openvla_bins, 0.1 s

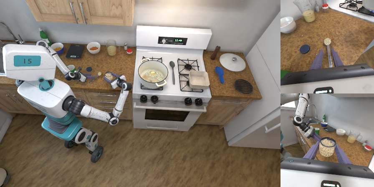R -274 -150 1401, -67 -38 64, 71 -58 40, 65. L -476 -171 1606, 46 -10 88, 77 54 -34, 36. Base. Camera 2216, 2 -56 -83

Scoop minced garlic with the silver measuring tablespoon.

128 128 128 128 128 128 110 123 116 131 113 116 135 115 128 128 128
